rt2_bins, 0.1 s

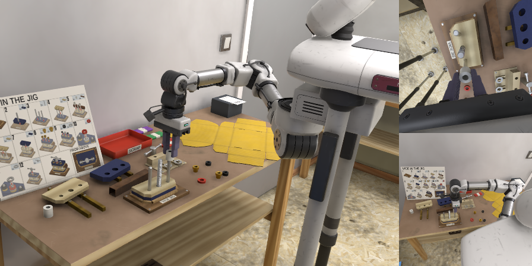R 602 88 967, 0 0 -100, 99 -17 0, 24. Base. Camera -76 1175 1547, 44 -82 -37, -86 -50 9

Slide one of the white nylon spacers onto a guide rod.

0 128 128 126 128 128 128 254 128 128 128
